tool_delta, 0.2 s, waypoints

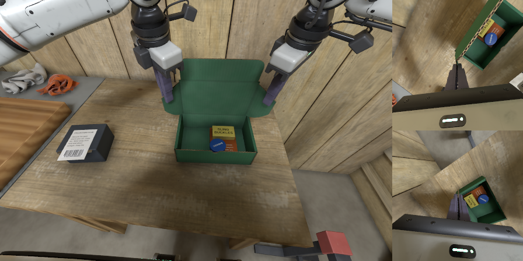R 209 290 364, 1 99 16, -71 12 -69, 3. L -83 290 378, 1 99 16, 65 12 -75, 3. Base. Camera 480, 0 76 65, 100 0 0

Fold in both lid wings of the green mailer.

R503510502502498518503 L498509502501501482503 B500500500
